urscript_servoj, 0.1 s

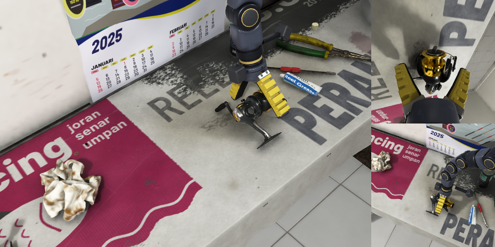R joints -27 24 14 15 9 17 -20, 477 155 41, -8 26 -96, -26 92 27, 80. Camera 785 619 564, -23 -66 -72, -92 39 -6
servoj([-0.4746, 0.4125, 0.2363, 0.2591, 0.1503, 0.3047, -0.3453])
rq_move(24)

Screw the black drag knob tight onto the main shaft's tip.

servoj([-0.4561, 0.3955, 0.2322, 0.2639, 0.1232, 0.3140, -0.3279])
rq_move(25)
